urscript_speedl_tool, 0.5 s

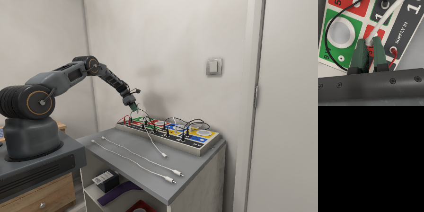R -178 211 1040, 50 86 -8, -19 2 -98, 12. Base. Camera 1140, -1 18 98, 100 3 0

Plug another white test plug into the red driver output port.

speedl(in_tool([-0.053, -0.003, 0.093, -0.01, 0.03, 0.00]), a=5)
rq_move(255)
set_base([0.000, 0.000, 0.000])
